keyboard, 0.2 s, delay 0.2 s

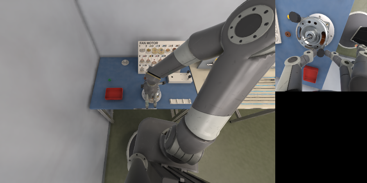R 82 736 385, -2 99 14, 14 14 -98, 22, tips 0 -25 176, 30 115 165, 0 20 177, -30 116 164. Base. Camera 873, 0 88 47, 100 0 0

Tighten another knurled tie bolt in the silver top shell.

> a1 f1 e21 x15 thumb 0 1 0 index 0 -2 1 ring 0 -4 3
